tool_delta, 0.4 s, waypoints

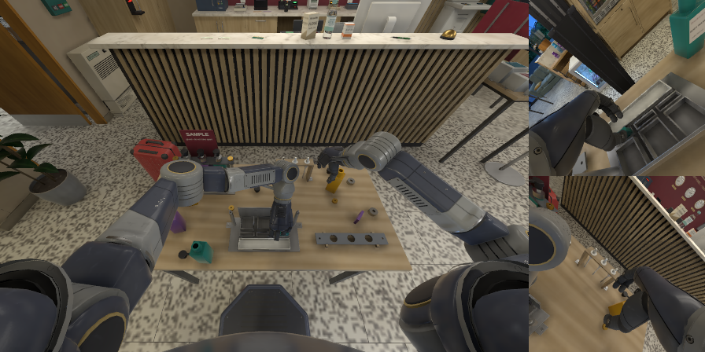R 216 483 392, 0 100 0, -18 0 98, 53, tips 15 13 125, 23 80 126, 6 80 125, -10 40 66, -21 39 60. L 40 645 250, 0 100 0, 12 0 99, 22, tips 16 -28 124, 23 -65 125, 6 -65 126, -10 -40 66, -21 -39 60. Base. Head 0 52. Camera 725, 0 79 61, 100 0 0

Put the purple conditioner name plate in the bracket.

R482491504500500492491t500503500i500497500m500497500r500500500l501500499 L500501480500500499509t499505500i500495500m500495499r500500500l500500500 B500500500
